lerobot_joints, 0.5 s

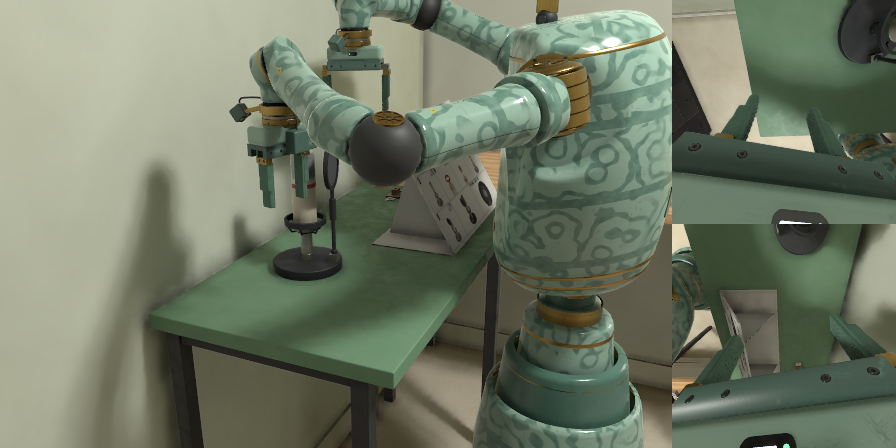R joints 123 24 -94 98 -104 114 -55, 450 -73 313, -1 0 -100, 100 2 -1, 110. L joints 87 54 -65 104 138 -137 -108, 487 291 222, 1 0 -100, -47 -88 -1, 62. Torso joints 296. Base. Camera 124 1265 528, 26 -91 -33, -96 -26 -3
{"right_j1.pos": 123.4, "right_j2.pos": 24.0, "right_j3.pos": -93.9, "right_j4.pos": 98.2, "right_j5.pos": -103.9, "right_j6.pos": 113.5, "right_j7.pos": -54.6, "right_grip.pos": 100, "left_j1.pos": 87.4, "left_j2.pos": 53.6, "left_j3.pos": -64.6, "left_j4.pos": 104.1, "left_j5.pos": 138.2, "left_j6.pos": -136.7, "left_j7.pos": -108.0, "left_grip.pos": 56, "t1.pos": 296.3, "forward.pos": 0.0, "left.pos": 0.0, "turn_left.pos": 0.0}

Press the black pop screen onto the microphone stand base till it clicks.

{"done": true}
